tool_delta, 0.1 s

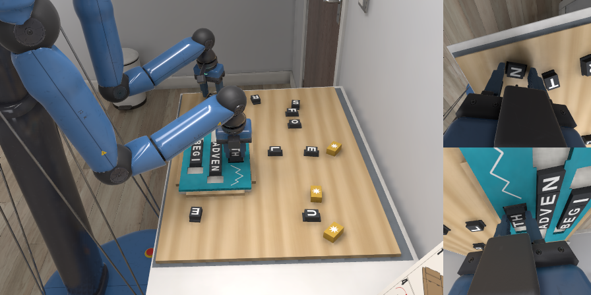R -5 757 986, 1 95 32, -100 1 1, 33. L -76 774 1353, 7 99 16, 91 0 -41, 49. Base. Camera 1590, -3 60 80, 100 6 0

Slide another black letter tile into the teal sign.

R502499503499491500491 L500499501500500500477 B500500500
